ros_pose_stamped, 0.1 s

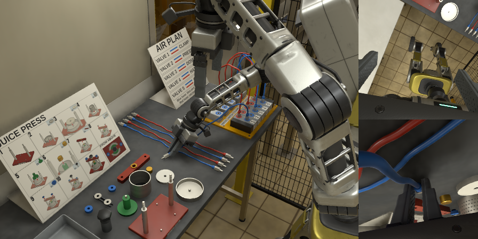R 577 -124 22, 40 41 -82, -71 70 0, 12. L 361 182 563, 0 0 -100, 0 -100 0, 110. Base. Camera 183 828 952, 28 -75 -60, -93 -36 0
right_pose: {position: {x: 0.5766, y: -0.1239, z: 0.0218}, orientation: {x: -0.369, y: 0.879, z: 0.118, w: 0.278}}
right_gripper: {position: 0.0115}
left_pose: {position: {x: 0.3608, y: 0.1815, z: 0.5635}, orientation: {x: 1.000, y: 0.001, z: 0.000, w: 0.000}}
left_gripper: {position: 0.1100}
base: {forward: 0.0000, left: 0.0000, turn_left: 0.000}

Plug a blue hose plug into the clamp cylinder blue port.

right_pose: {position: {x: 0.5758, y: -0.1257, z: 0.0415}, orientation: {x: -0.373, y: 0.880, z: 0.112, w: 0.272}}
right_gripper: {position: 0.0000}
base: {forward: 0.0000, left: 0.0001, turn_left: 0.000}
